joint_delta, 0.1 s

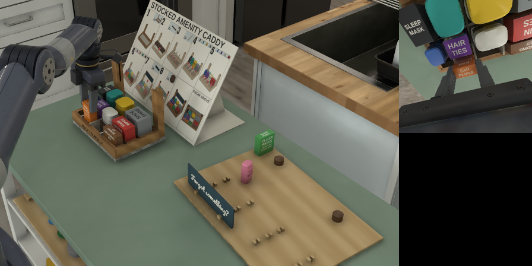R joints -40 80 17 3 88 -139, 562 445 95, -9 0 -100, -1 -100 0, 39. Torso joints 575. Base. Camera -37 -793 963, 51 63 -59, 78 -63 0

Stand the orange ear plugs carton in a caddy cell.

R500516503500481499497 B500500500
